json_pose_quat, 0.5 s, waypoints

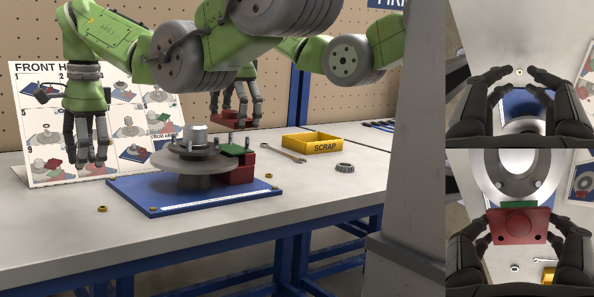R 526 -97 161, 1 0 -100, 100 -2 1, 94, tips 19 -57 148, 18 53 147, -18 54 147, -18 -56 146. L 493 267 111, 0 0 -100, 100 -2 0, 23, tips 18 19 146, 18 -19 147, -18 -19 147, -18 19 147. Base. Camera -394 571 364, 80 -55 -24, -56 -83 5
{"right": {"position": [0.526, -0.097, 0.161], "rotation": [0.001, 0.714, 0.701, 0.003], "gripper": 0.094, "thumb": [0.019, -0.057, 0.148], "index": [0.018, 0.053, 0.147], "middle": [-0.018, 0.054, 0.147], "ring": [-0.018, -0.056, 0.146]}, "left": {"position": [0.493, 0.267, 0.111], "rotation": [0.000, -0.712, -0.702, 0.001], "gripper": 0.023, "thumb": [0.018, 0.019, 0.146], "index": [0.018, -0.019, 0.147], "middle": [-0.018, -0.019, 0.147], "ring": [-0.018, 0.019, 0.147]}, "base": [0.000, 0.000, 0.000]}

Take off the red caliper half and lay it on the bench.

{"right": {"position": [0.520, -0.178, 0.161], "rotation": [0.002, 0.710, 0.704, 0.002], "gripper": 0.079, "thumb": [0.019, -0.035, 0.148], "index": [0.018, 0.016, 0.143], "middle": [-0.018, 0.017, 0.144], "ring": [-0.018, -0.015, 0.142]}, "left": {"rotation": [-0.001, -0.712, -0.702, -0.001], "index": [0.018, -0.019, 0.146]}, "base": [0.000, 0.000, -0.001]}
